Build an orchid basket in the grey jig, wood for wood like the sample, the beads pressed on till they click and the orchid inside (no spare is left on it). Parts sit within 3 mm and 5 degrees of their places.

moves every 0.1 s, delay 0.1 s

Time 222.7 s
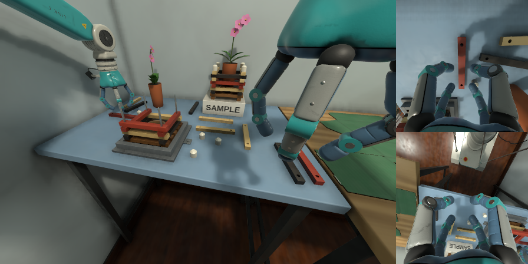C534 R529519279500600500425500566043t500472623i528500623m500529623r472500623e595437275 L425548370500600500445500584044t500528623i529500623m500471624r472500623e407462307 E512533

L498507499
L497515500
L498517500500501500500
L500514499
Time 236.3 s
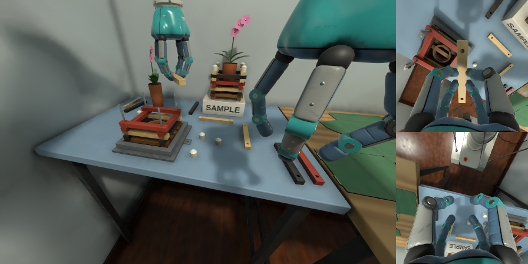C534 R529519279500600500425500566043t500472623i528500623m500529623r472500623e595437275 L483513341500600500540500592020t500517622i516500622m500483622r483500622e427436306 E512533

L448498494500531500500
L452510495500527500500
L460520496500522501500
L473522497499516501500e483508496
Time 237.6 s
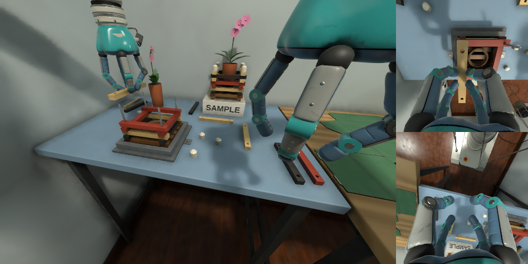C534 R529519279500600500425500566043t500472623i528500623m500529623r472500623e595437275 L456522338500600500583500556020t500517622i516500622m500483622r483500622e401439299 E512533

L501504499i481501490m498520489r520501489
L500504499i481501490m498520489r520501489
L500504499i481501490m498520489r520501489
L500504499i481501490m498520489r521501489
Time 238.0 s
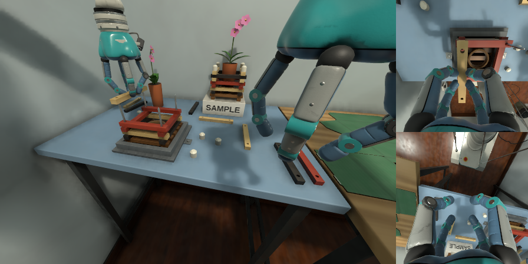C534 R529519279500600500425500566043t500472623i528500623m500529623r472500623e595437275 L456524338500600500583500556020t500517622i516500622m500483622r483500622e401441300 E512533

L500504499i481501490m498520489r521501489
L499503499501499500500i481501490m498520489r520501489
L499502499i481501489m498520488r521501488
Li481502489m498520488r521501488
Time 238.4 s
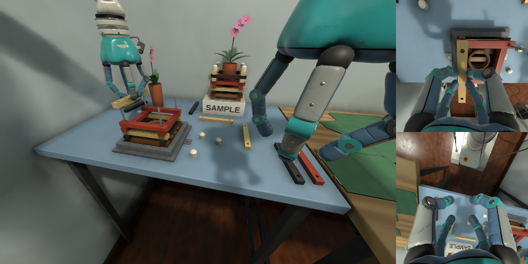C534 R529519279500600500425500566043t500472623i528500623m500529623r472500623e595437275 L456527338500600500583500556020t500517622i516500622m500483622r483500623e402442300 E512533

Li481502490m498520489r521502489
Li481502490m498520489r521502489
Li481502490m498520489r521502489
L500499499t500486492i481502489m498520488r521502488
L500501500i481502490m498520489r521502488
L500507500i481502490m498520489r521502488
L500513499i481502490m498520489r521502488
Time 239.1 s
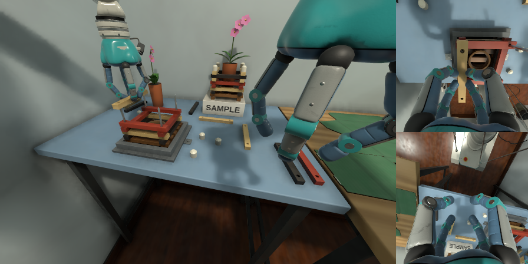C534 R529519279500600500425500566043t500472623i528500623m500529623r472500623e595437275 L456527338500600500583500556020t500517622i516500622m500483622r483500623e402442301 E512533

L500516499i481502490m498520489r521502488
L500516500i481502490m497520489r521502488
L500511500i481502490m497520489r521502488
L500506499i481502490m497520489r521502488
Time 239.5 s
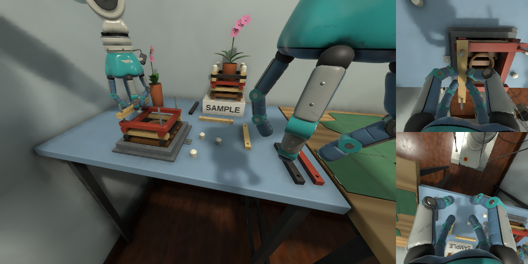C534 R529519279500600500425500566043t500472623i528500623m500529623r472500623e595437275 L456534338500600500583500556020t500517622i516500622m500483622r483500623e403446302 E512533

Li481502490m497520489r521502488
Li481502490m497520489r521502488
Li481502490m497520489r521502488
Li481502490m497520489r521502488
L500499500t500489494i485502492m498516491r517502491
Lt500496498i494501497m499506497r507501497
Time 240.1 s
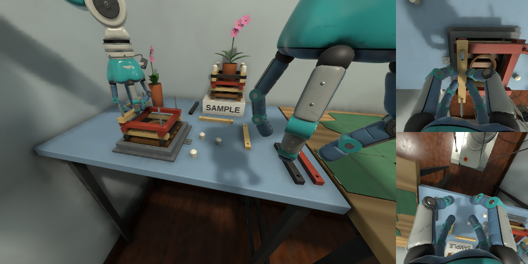C534 R529519279500600500425500566043t500472623i528500623m500529623r472500623e595437275 L456536338500600500583500556020t500517622i516500622m500483622r483500623e403447303 E512533

L500500500t500501500i501500500m500499500r499500500
Lt500502500i502500500m500498500r498500500
Lt500503500i503500500m500497500r497500500
L500499499t500503500i503500500m500497500r497500500
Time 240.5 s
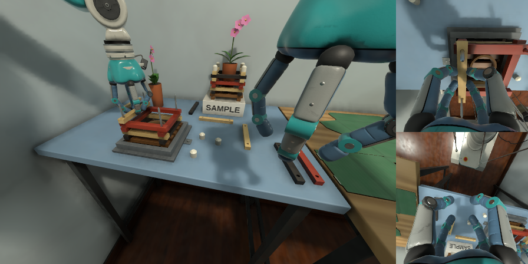C534 R529519279500600500425500566043t500472623i528500623m500529623r472500623e595437275 L456537338500600500583500556025t500520622i519500623m500481623r480500623e403447303 E512533

Lt500509500i510500500m500490500r491500500
hold
Lt500505500i506500500m500494500
hold
